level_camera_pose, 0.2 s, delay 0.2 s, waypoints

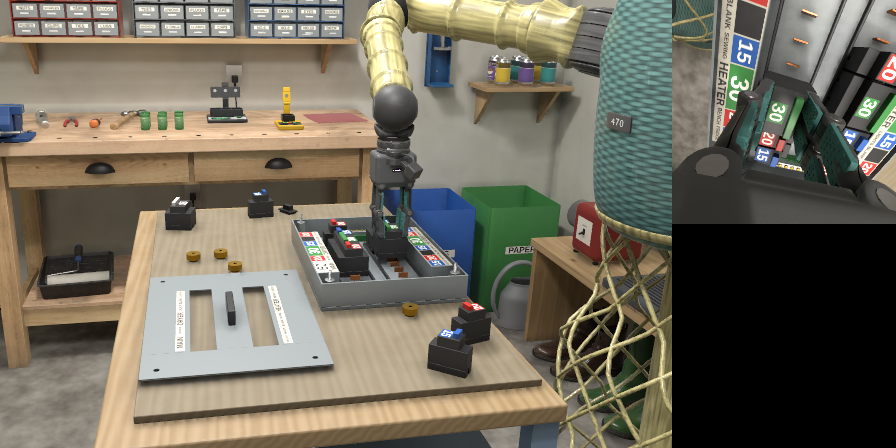R 116 436 1351, 1 100 0, -98 0 -20, 33. Base. Camera 528, 1 31 95, 100 -2 0
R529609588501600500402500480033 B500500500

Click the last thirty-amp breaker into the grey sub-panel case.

R529612588501600500402500480024
